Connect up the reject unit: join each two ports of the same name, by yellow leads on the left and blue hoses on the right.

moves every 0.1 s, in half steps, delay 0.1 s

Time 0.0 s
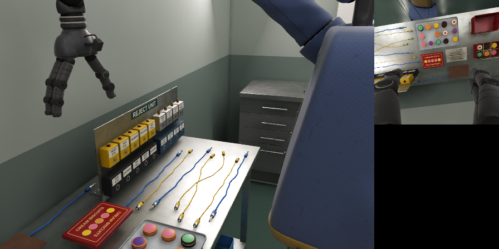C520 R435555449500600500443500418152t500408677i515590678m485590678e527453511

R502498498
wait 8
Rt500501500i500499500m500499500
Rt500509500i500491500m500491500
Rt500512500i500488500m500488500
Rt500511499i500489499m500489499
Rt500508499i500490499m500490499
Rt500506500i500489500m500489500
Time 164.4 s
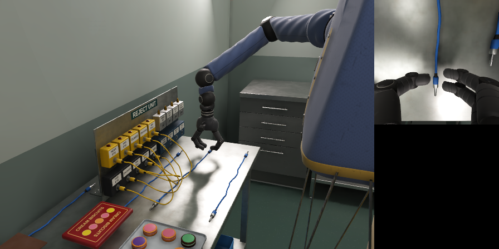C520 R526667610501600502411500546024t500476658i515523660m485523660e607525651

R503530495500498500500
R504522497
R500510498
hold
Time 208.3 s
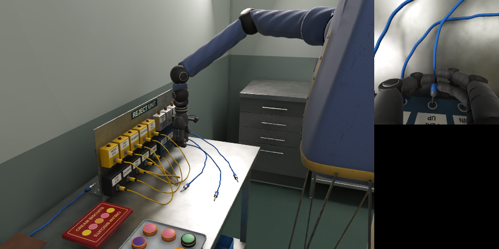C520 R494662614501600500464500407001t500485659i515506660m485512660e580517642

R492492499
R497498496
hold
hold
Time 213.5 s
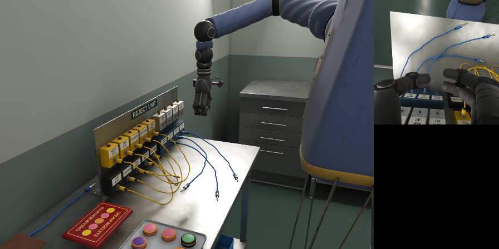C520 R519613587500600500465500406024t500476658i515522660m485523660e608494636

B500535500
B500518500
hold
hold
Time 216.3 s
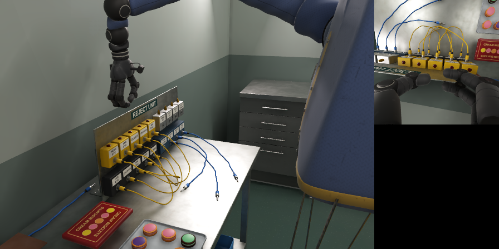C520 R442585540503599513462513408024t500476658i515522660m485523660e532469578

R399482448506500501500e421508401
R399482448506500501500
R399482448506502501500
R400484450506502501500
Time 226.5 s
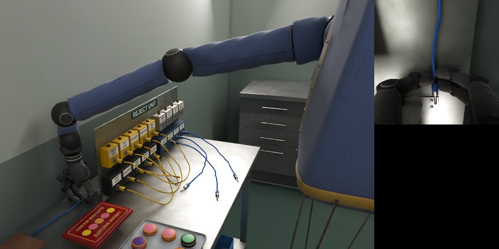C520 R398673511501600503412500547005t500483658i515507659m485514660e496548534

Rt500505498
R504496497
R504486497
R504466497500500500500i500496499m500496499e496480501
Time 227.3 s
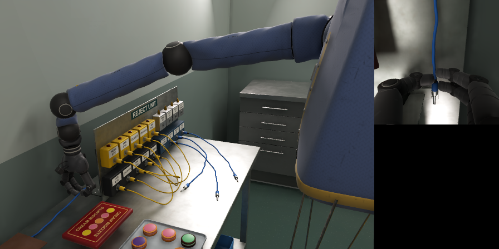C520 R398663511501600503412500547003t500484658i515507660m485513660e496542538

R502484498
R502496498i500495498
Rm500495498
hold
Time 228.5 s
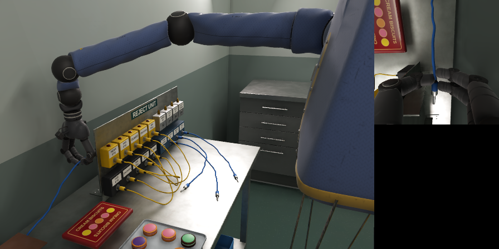C520 R402630516500600502412499547002t500485658i515506660m485513660e500515550

R520372541e526416526
R523376549e530408524
R523380547e529420518
R517376534498500498500e523422505
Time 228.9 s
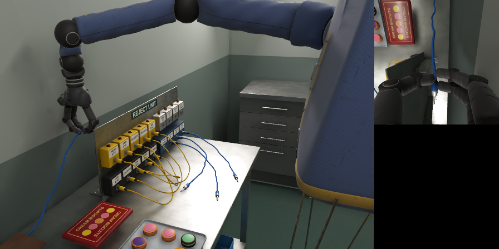C520 R405603525500600502412499547002t500485659i515506660m485512660e506495558

R509372519e519400479
R500370502e515378449
R493372481e508388432
R477394443500500500500e488416409
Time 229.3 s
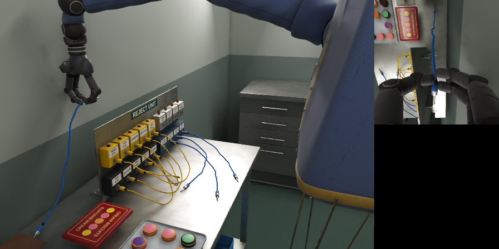C520 R407577530500600500412500547002t500485659i515506660m485512660e512472556

R461420413e468452392
R450442394e454484383
R454450398e456500391
R469430430e477478400
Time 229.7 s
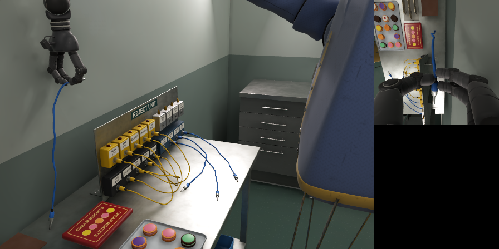C520 R400558514500600500412500547002t500485659i515506660m485512660e508459535

R488402461e498456415
R506388483500498502500e509452436
R517392491500492502500e507464452
R523412493500488500500e509472466
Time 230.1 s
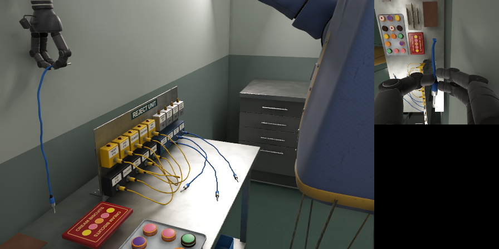C520 R396540504500600500411500546002t500485659i515506660m485512660e508449519

R528442488500484498500e513476482
R534474483500480498500e519476505
R545492479500476498500e526476524
R557498477500470500500
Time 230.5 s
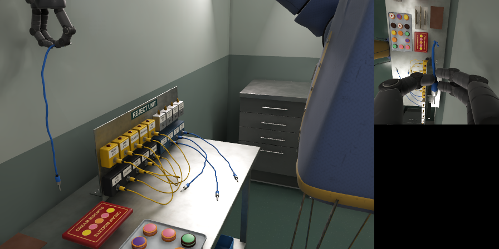C520 R402527502500600500407500536002t500485659i515506660m485512660e513441518

R567496474498464500500
R573496473498458498500
R579496474500454498500e542468538
R587498473500450498500e551466541
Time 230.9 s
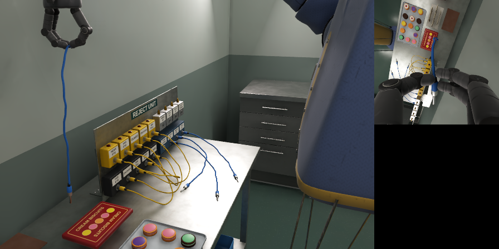C520 R415527497500600500400500510002t500485659i515506660m485512660e523433528

R595496474498446498500e555466546
R596496480498444498500e555470546
R597496488498442498500e557472546
R598498494500442498500e559474544
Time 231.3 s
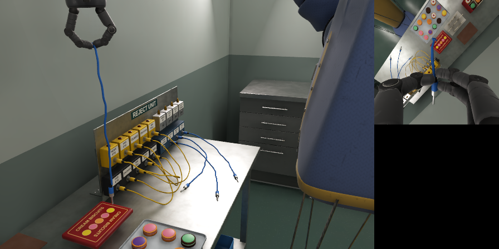C520 R434526493499600501404500471002t500485659i515506660m485512660e536425538

R597498498500444498500e559476542
R589496501498450498500e557480540
R581496502498454498500
R574498507500458498500
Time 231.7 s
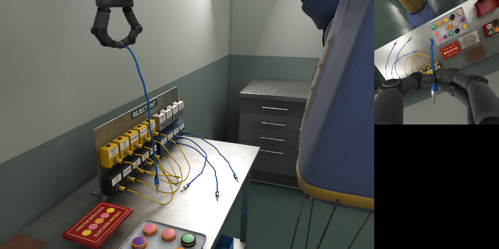C520 R454527493499600500424499435002t500485659i515506660m485512660e550418548

R566498510500462498500
R556496510500468498500
R548504509500474498500e533494521
R540528508500480498500e516506524
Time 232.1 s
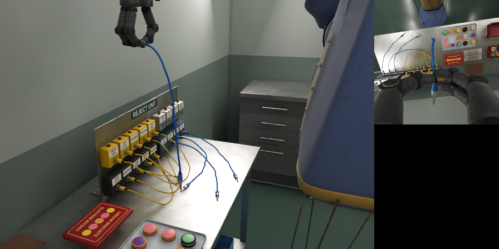C520 R469527495499600500446499416002t500485659i515506660m485512660e561416555

R531556505500486498500e496522529
R521588505500490498500e476538532
R515594504500492498500e468542529
R508556499
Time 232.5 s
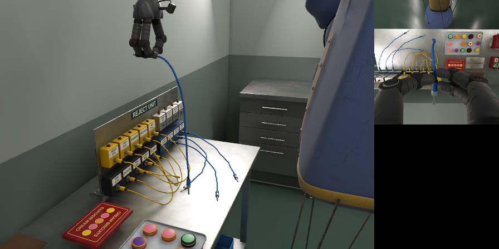C520 R476538497500600500457500410002t500485659i515506660m485512660e562419560

hold
hold
hold
hold
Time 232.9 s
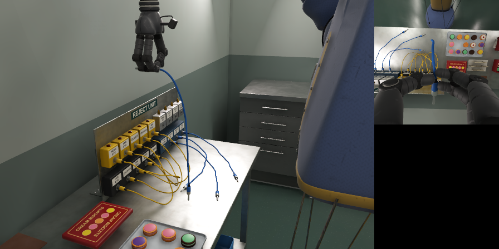C520 R476546498500600500458500409002t500485659i515506660m485512660e559422562

hold
R496500499
hold
hold
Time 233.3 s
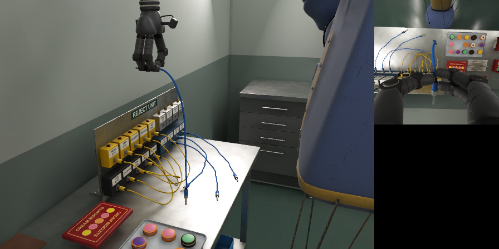C520 R476546498500600500458500409002t500485659i515506660m485512660e559422562

hold
hold
hold
hold
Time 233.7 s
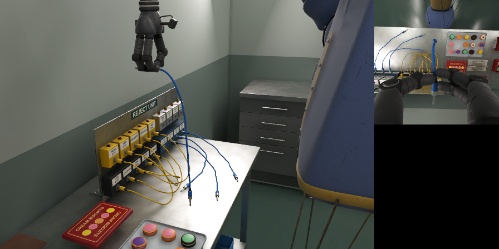C520 R476546498500600500458500409002t500485659i515506660m485512660e559422562

hold
hold
hold
hold
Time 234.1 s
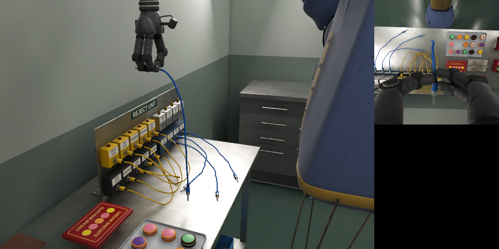C520 R476546498500600500458500409002t500485659i515506660m485512660e559422562

hold
hold
hold
hold
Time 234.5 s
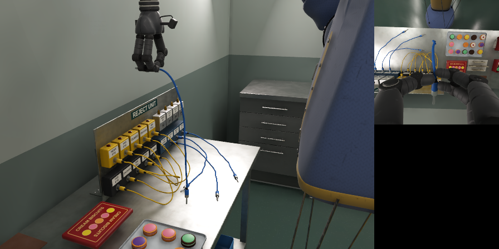C520 R476546498500600500458500409002t500485659i515506660m485512660e559422562

hold
hold
R502546500
R506592511e463548526
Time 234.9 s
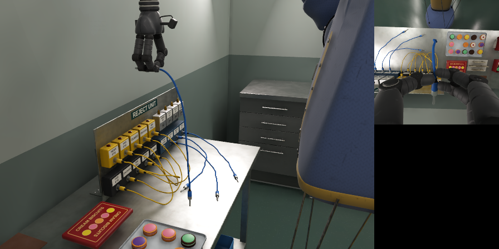C520 R476546498500600500458500409002t500485659i515506660m485512660e559422562

R514600553e487552548
R524580592500500502500e520548570
R535568610e540546579
R539568613e542548577
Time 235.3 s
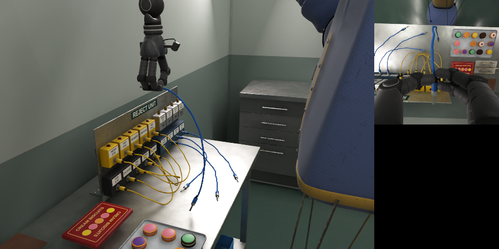C520 R478565509500600500458500409002t500485659i515506660m485512660e557432571

R535572612e537552571
R528574605e534554566
R527580603e531558562
R527584601e531558558
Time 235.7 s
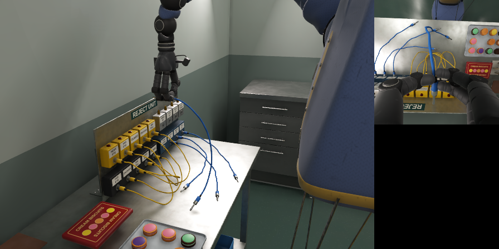C520 R485581534499600499458499409002t500485659i515506660m485512660e566442587

R527584597e528558554
R528584593e531578562
R525584589e537594569
R527592589e533590560
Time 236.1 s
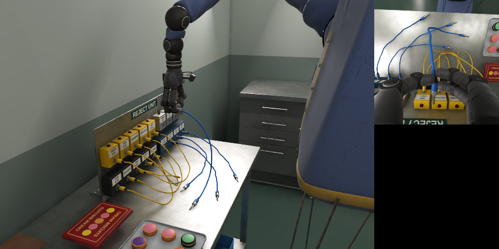C520 R491600555500600499458499409002t500485659i515506660m485512660e572456600

R525596587e525574545
R523600586504500501500e517568536
R520604580e513570532
R521608576502500502500e510572529
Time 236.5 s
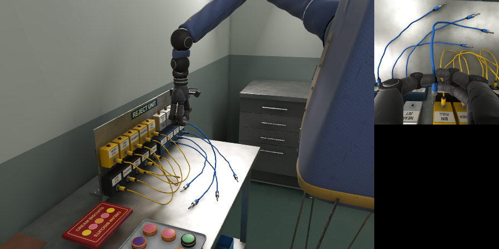C520 R496621575500600500458500409002t500485659i515506660m485512660e578473610

R512606567e497570521
R496598555e482566513
R480586539e477576511
R467572525e482590513
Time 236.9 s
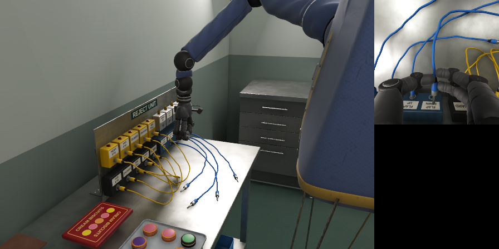C520 R498645590500600500458500409002t500485659i515506660m485512660e577487614

R468554515e492586513
R473536508e498570510
R482522505e499550506
R488512502e503538506
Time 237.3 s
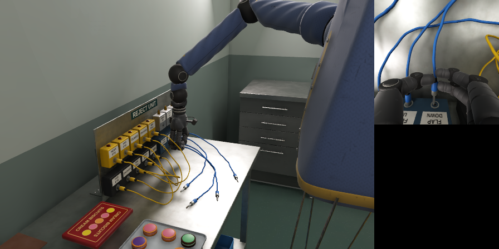C520 R492658595500600500458500409002t500485659i515506660m485512660e574503616

R493504497e505530505
R497500496500500502500e507522505
Re502514502
hold
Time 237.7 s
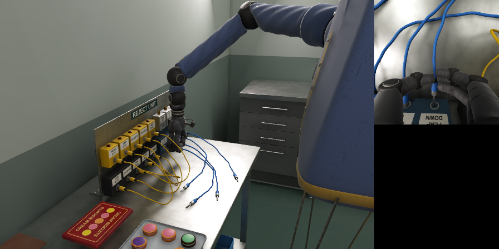C520 R490660596499600501458500409002t500485659i515506660m485512660e575509617

hold
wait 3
R502496498
hold
R502496498
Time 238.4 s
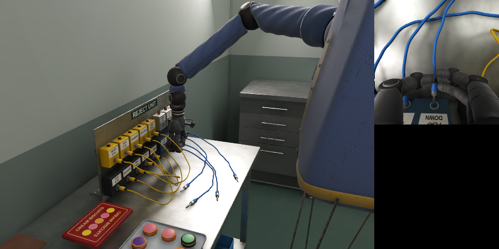C520 R490660596498600500458500409002t500485659i515506660m485512660e576509617

hold
R502496498
hold
R500498498
R494504501502496502500e500520502
R488506502502494502500e496528501
R486504504e496528501
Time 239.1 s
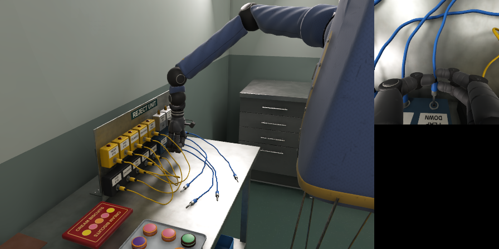C520 R489661596498600501460500408002t500485659i515506660m485512660e576510618

R486498504e498524500
R488496504e498520500
R492496501e498518500
Re496512499
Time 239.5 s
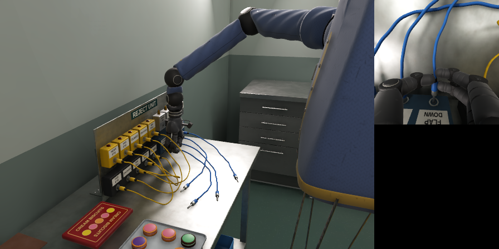C520 R486661598498600501461500408002t500485659i515506660m485512660e576515618

R500498498
hold
hold
R494496501
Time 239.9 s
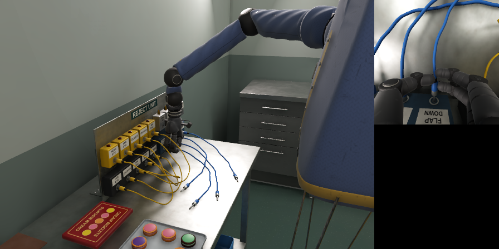C520 R486662598498600501461500408002t500485659i515506660m485512660e576515618

R484496504
R479496505
R477496507
R484498504
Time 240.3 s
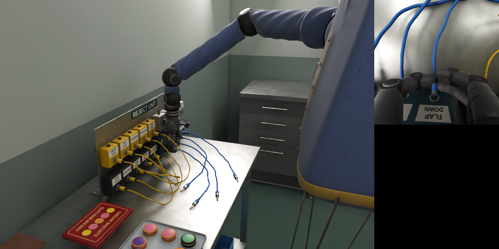C520 R483662599498600501461500408002t500485659i515506660m485513660e574516617

R488494502
hold
hold
R482496505
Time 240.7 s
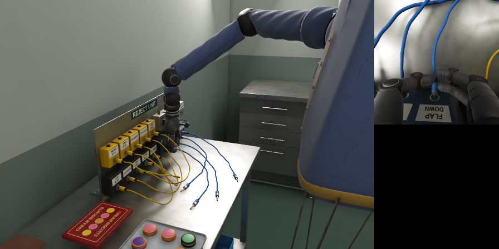C520 R483662599498600501461500408002t500485659i515506660m485513660e573516617

R479494505498498500500
R475494508
R471494508
R471494508
